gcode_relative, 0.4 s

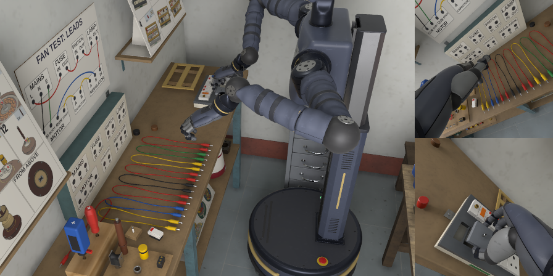R 427 -192 864, 9 -8 -99, 99 -6 9, 26, tips 15 19 124, 14 73 125, 7 45 63, -10 42 56, -22 42 51. L 380 390 1069, 0 0 -100, -100 0 0, 0, tips 64 -96 80, 23 -80 105, 5 -84 111, -13 -78 106, -31 -69 91. Base. Camera 137 1464 1947, 17 -76 -63, -98 -19 -3

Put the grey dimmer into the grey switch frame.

T1 G91 G1 X-1.1 Y-1.6 Z-4.7 A0.0 B0.0 C0.3 S10.6
